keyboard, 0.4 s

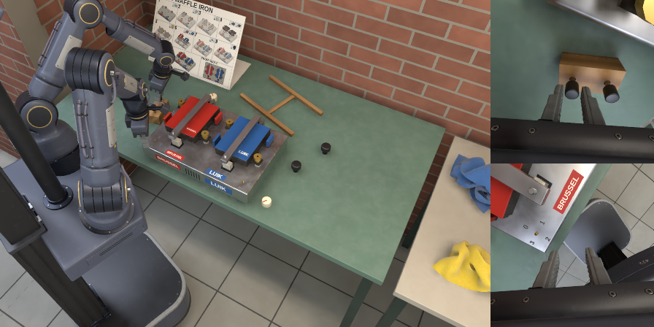R -345 1109 970, 0 100 0, 11 0 -99, 36. L -351 1192 1269, -25 97 8, -26 1 -97, 24. Base. Camera 2096, -1 79 61, 100 1 0

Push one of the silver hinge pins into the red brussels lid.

L> r8 x24
